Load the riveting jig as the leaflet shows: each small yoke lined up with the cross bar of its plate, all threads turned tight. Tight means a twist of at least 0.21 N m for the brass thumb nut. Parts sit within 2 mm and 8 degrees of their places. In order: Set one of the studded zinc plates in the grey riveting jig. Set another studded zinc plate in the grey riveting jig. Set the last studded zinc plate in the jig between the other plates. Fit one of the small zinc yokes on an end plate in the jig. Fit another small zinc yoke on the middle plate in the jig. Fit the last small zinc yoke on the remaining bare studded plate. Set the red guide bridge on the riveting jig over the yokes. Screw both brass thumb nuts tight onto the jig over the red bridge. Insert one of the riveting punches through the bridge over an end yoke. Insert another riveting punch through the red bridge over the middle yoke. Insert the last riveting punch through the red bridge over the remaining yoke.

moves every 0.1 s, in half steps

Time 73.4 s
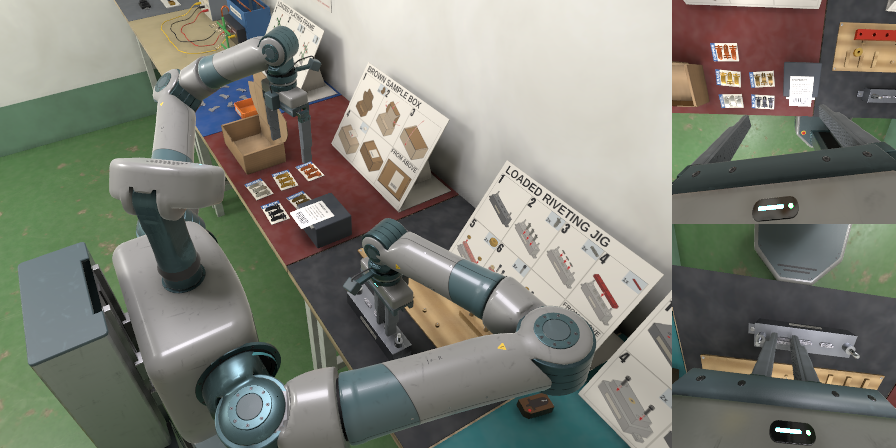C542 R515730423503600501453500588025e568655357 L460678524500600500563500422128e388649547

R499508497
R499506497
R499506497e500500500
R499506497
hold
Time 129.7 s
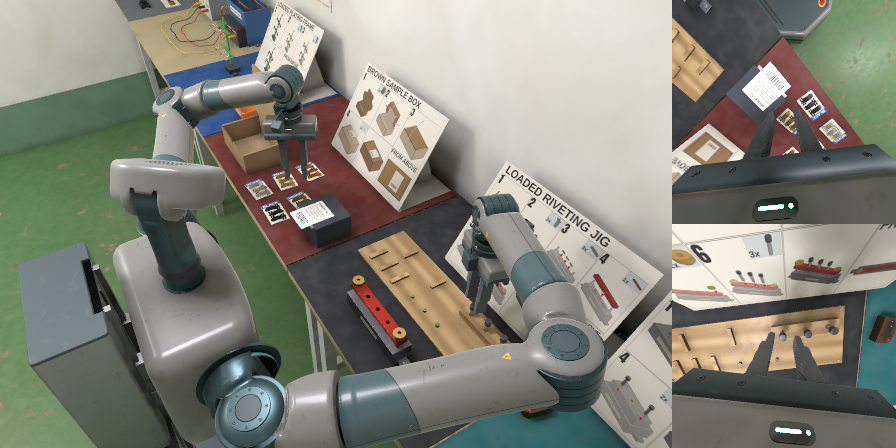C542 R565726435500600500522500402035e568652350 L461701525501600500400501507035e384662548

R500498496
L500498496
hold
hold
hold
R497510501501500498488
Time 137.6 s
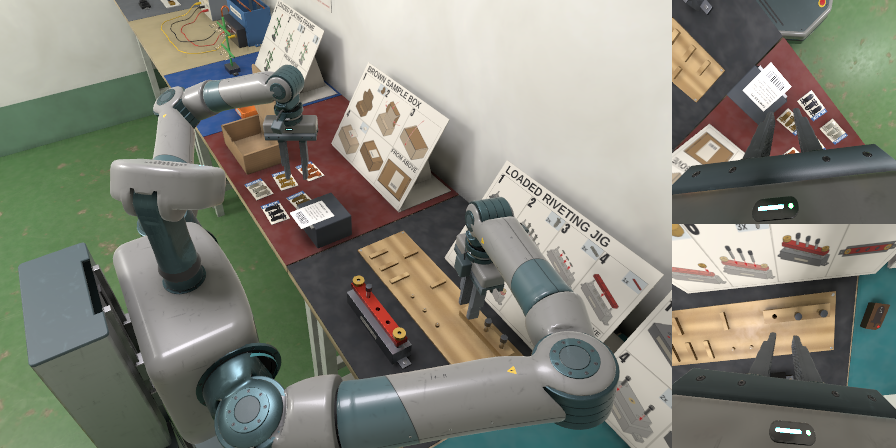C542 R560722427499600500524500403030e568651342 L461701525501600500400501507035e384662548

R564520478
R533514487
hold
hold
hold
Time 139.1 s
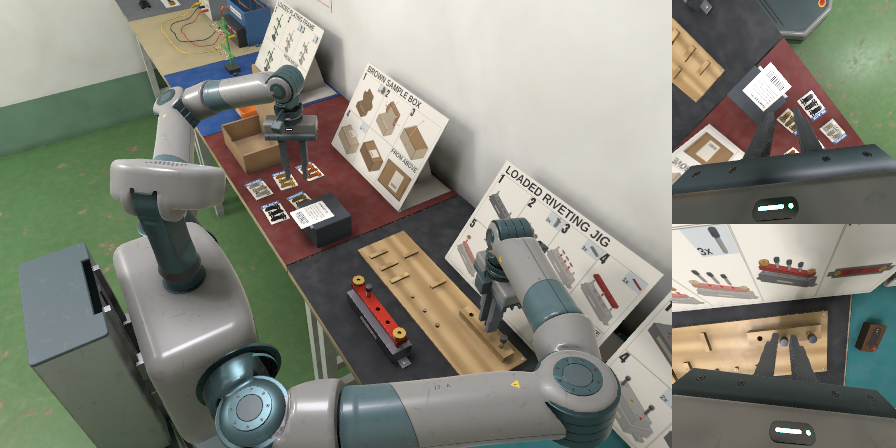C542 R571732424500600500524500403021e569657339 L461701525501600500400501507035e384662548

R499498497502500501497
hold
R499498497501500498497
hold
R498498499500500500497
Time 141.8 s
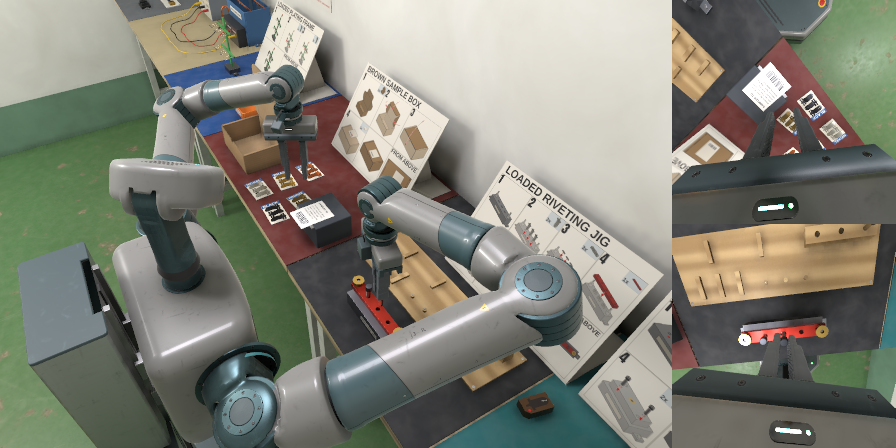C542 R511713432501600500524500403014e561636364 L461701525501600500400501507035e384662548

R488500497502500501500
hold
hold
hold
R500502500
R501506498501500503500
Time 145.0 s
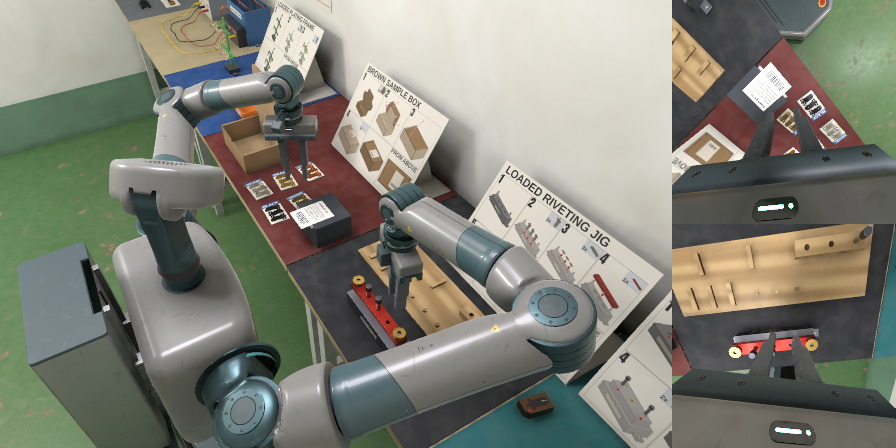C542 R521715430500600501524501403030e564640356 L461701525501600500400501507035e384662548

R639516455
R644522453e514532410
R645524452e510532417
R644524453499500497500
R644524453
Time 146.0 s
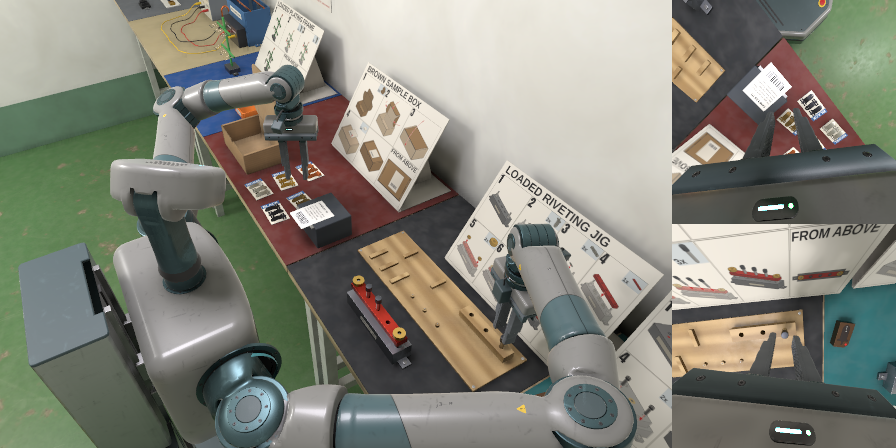C542 R577725413499600500524501403030e568654328 L461701525501600500400501507035e384662548

hold
hold
hold
R498510499498500499497
R498524499
R498532499500500500497
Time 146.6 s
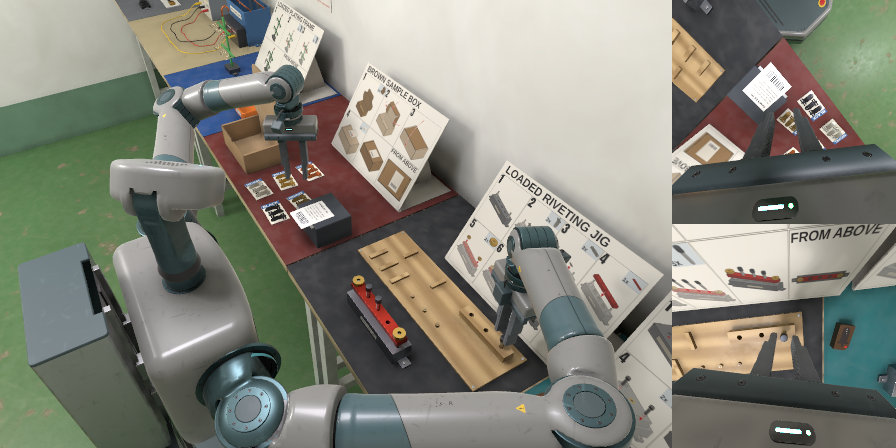C542 R577726413500600500524500403027e569655329 L461701525501600500400501507035e384662548

R499530497
R499518497
hold
hold
hold
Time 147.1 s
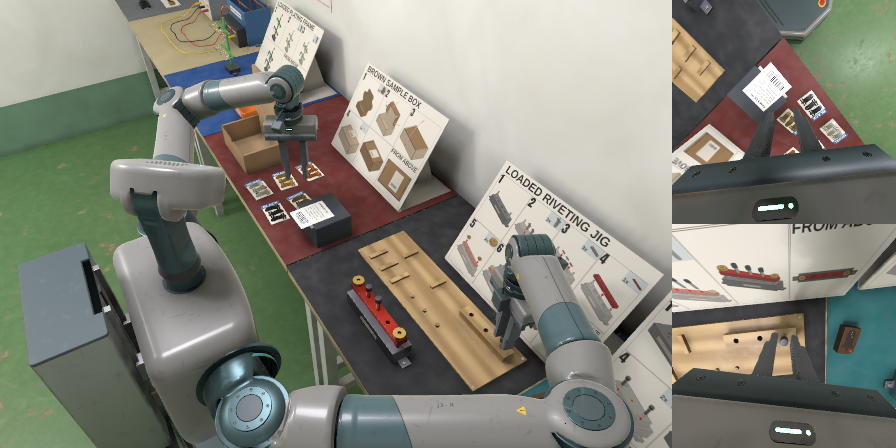C542 R577731413500600500524500403024e569657329 L461701525501600500400501507035e384662548

R499498497500500500497
hold
R499498497500500500497
hold
R498498499500500500497
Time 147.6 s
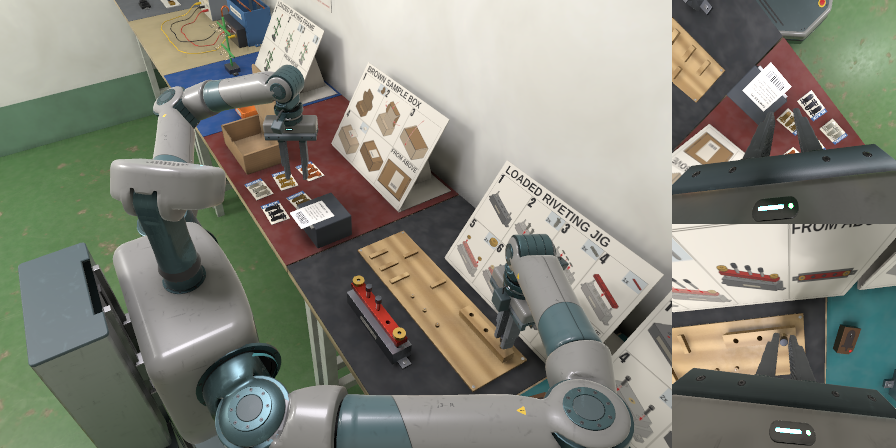C542 R577731413500600500524500403015e569657329 L461701525501600500400501507035e384662548

hold
R498498499500500500497
hold
hold
hold
hold
R499500497
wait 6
R500492496
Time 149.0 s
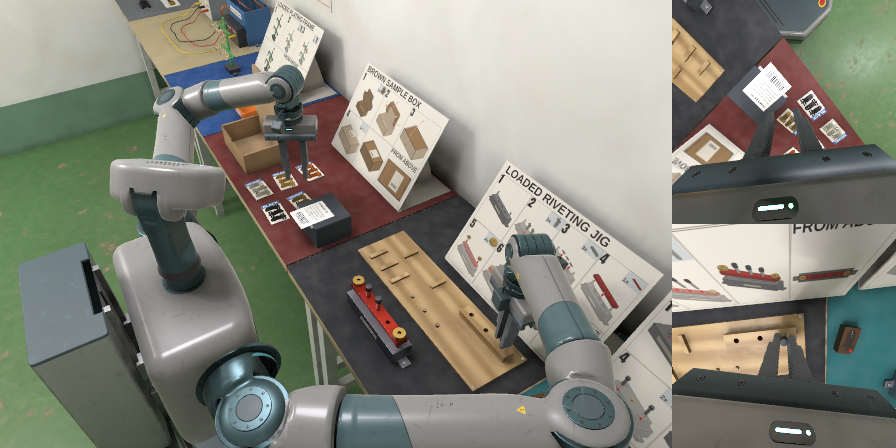C542 R577731413500600500524500403014e569657329 L461701525501600500400501507035e384662548

R499482497
R499462497
R494448499
R473442502e494462506
R447446508e495464509
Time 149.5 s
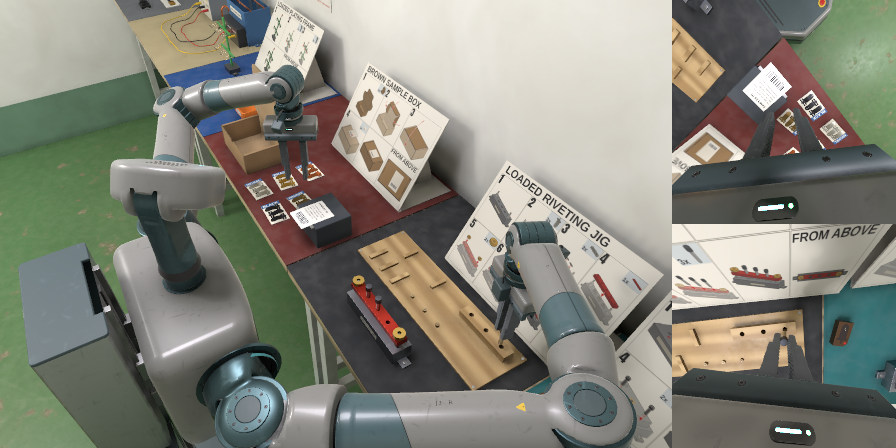C542 R575722414500600500524500403014e568653329 L461701525500600500400501507035e384662548

R410454514e495466516
R379466519e496472526
R358474523500500500500e496470537
R348476524
R343476525
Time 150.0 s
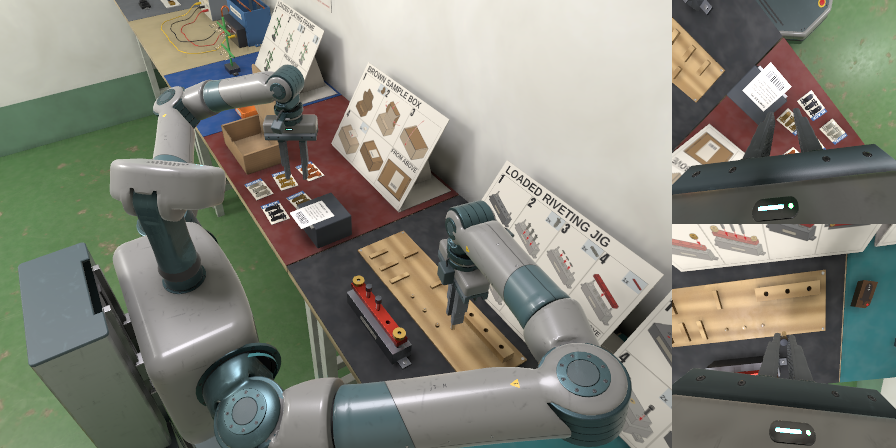C542 R547715418501600500524500403014e567645335 L461701525501600500400501507035e384662548

R344478523
R354482522
R369488520
R403494514e487476560
R437498509 Le503494499
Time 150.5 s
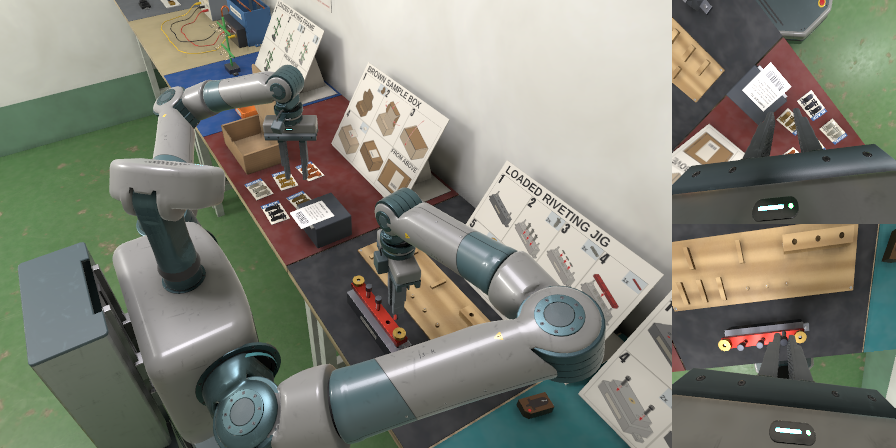C542 R518713423501600500524500403014e564637351 L461701525501600500400501507035e384662548

R468500502
R487500499
R497500498502500501500
hold
hold
hold
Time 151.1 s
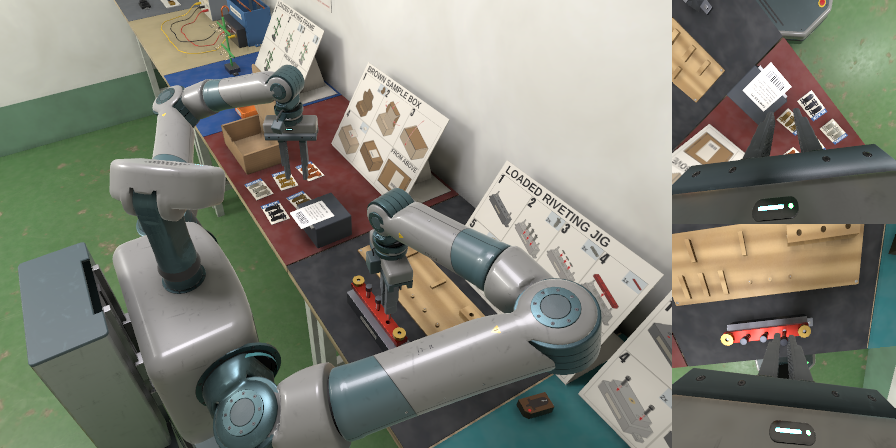C542 R516713423501600500524500403014e563636354 L461701525501600500400501507035e384661548

R499502497
R500506496502500501500
R500508496
R499510497
R498508499
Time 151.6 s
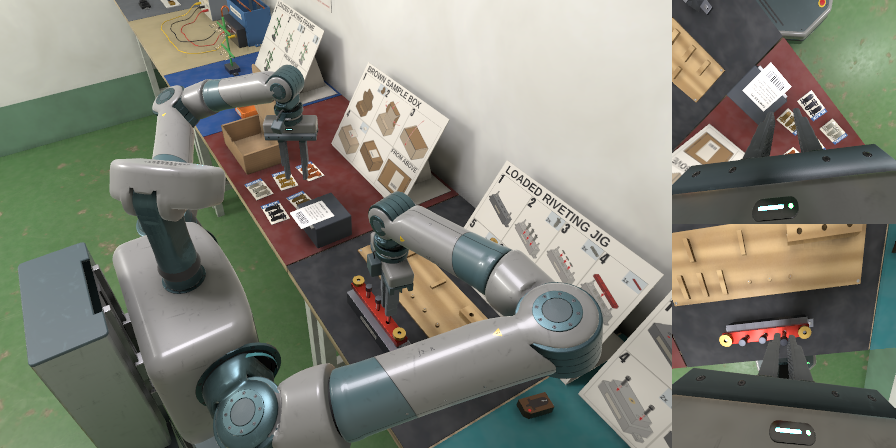C542 R516715423500600501524501403014e564637353 L461701525501600500400501507035e384661548

R498508499
R499508497
R499510497
R499512497
R498514499
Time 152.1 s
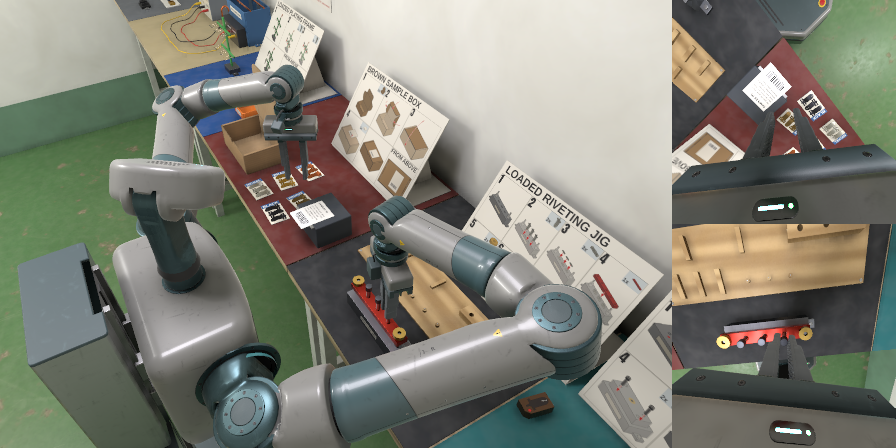C542 R516717423500600501524501403014e564639354 L461701525501600500400501507035e384661548

R498514499
R499512497
hold
hold
R499500497
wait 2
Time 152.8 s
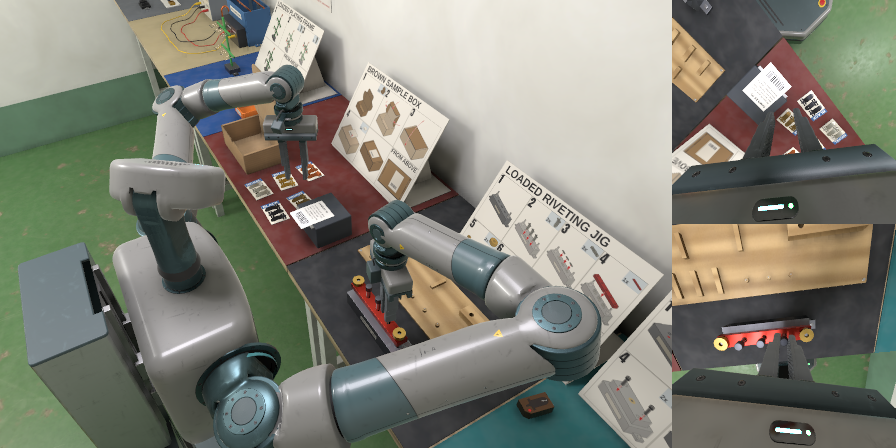C542 R516719423500600501524501403014e565641354 L461701525501600500400501507035e384661548

R499498497500500500530
hold
hold
hold
R499494497
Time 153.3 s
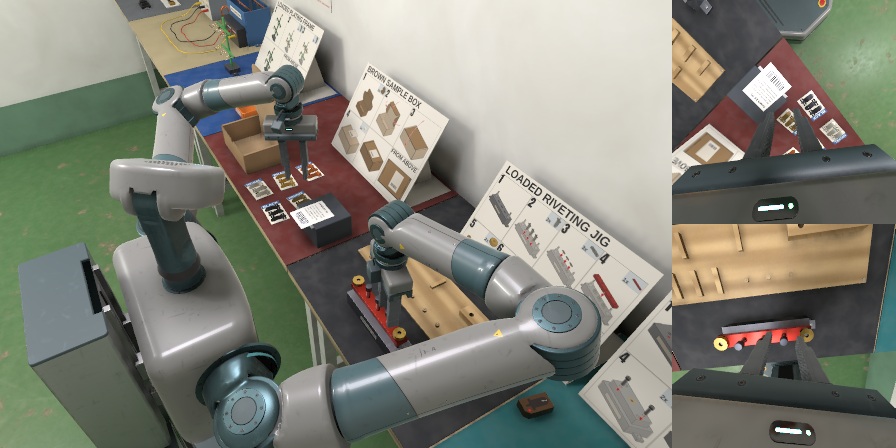C542 R516719423500600501524501403044e565641354 L461701525501600500400501507035e384661548

R499486497
R498472496
R498456492
R496436479
R492420463
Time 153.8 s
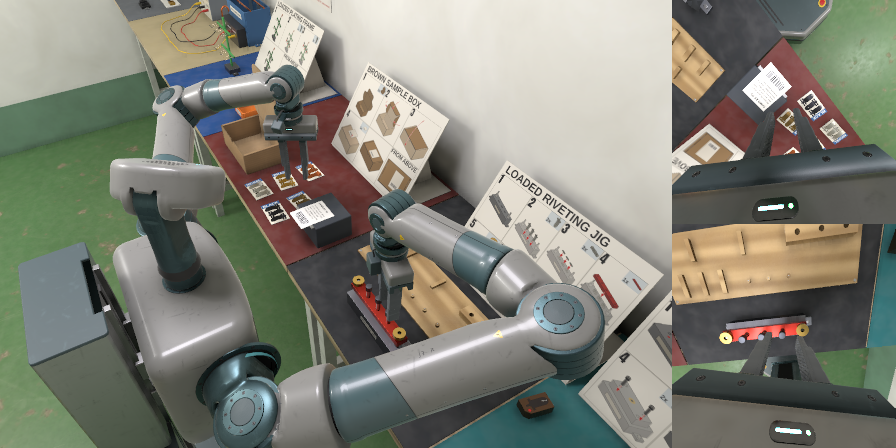C542 R516711421500600501524501403044e564636352 L461701525501600500400501507035e384661548

R489412444
R487410432
R488420435
R488438446
R493460465
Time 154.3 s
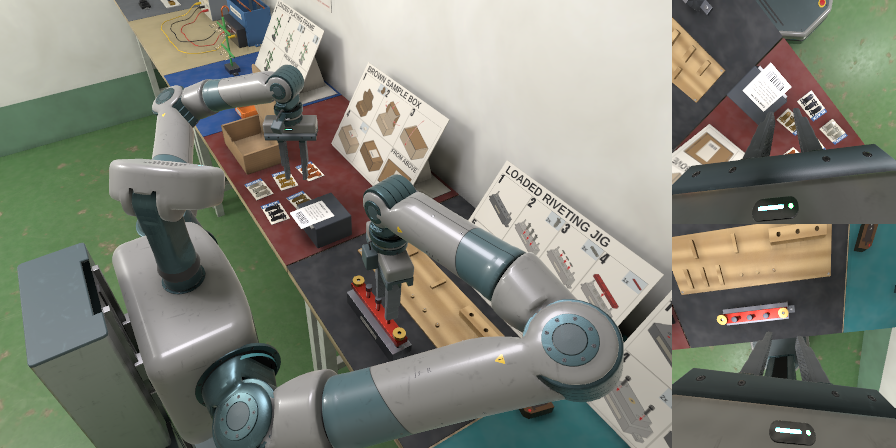C542 R513693409500600502524501403044e561627338 L461701524501600500400501507035e384661548

R497480482
R498494492e497494493
hold
hold
hold
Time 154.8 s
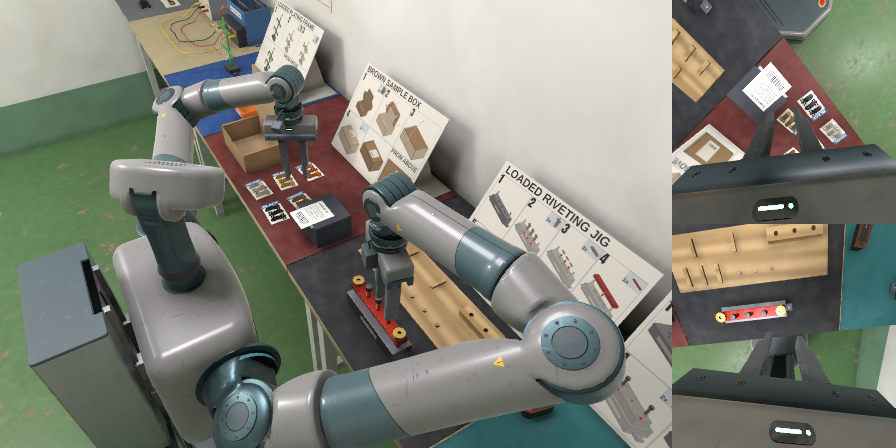C542 R513692407500600501524501403044e560625336 L461701525501600500400501507035e384661548

hold
hold
hold
hold
hold
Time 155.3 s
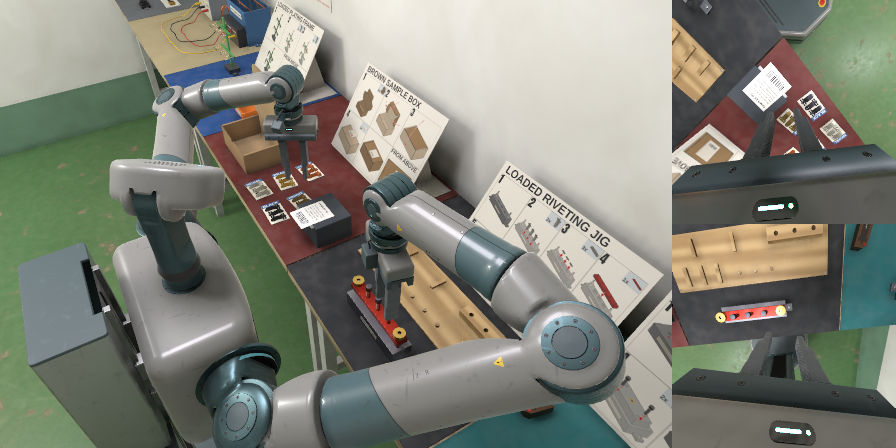C542 R513692407500600501524501403044e560625336 L461701525501600500400501507035e384661548

hold
hold
hold
hold
hold
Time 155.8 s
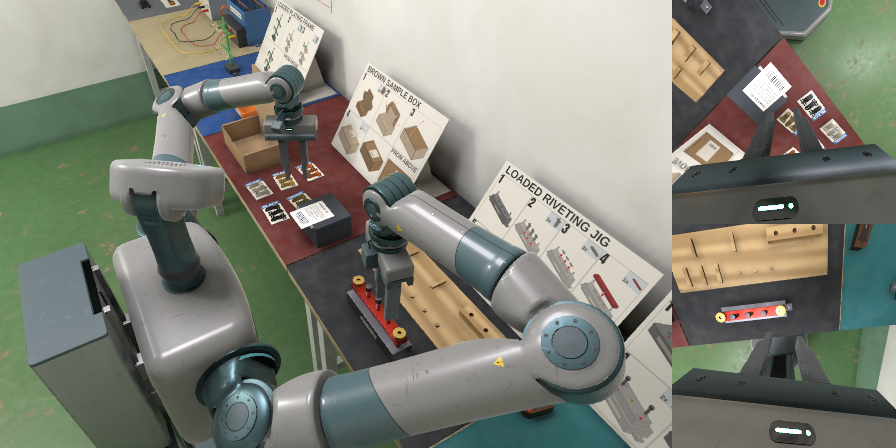C542 R513692407500600501524501403044e560625336 L461701525501600500400501507035e384661548

done
